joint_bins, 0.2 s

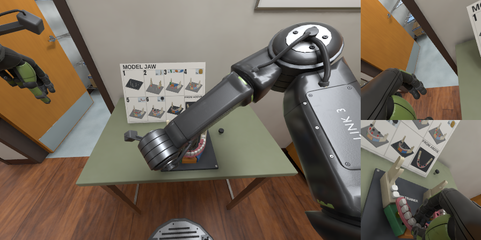R joints 116 3 -109 124 -100 97 -38, 354 -18 955, 5 -11 -99, 90 -43 9, 2, tips 16 37 124, 23 57 125, 9 53 125, -10 43 56, -22 41 51. L joints 131 70 -96 112 79 -101 66, 434 371 1156, 1 1 -100, -86 -50 -2, 40, tips 15 -19 125, 24 -74 126, 6 -74 125, -10 -40 66, -22 -39 59. Torso joints 383. Base. Head -3 44. Camera 104 -1 1355, 72 -3 -70, -5 -100 0

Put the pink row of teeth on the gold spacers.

126 127 126 128 126 127 130 0 127 125 129 128 129 128 129 129 129 128 128 128 128 128 128 128 128 128 128 128 128 128 106 128 128 128 128 128 128 128 128 128 128 128 128 128 128 128 128 128 128 128 128 128
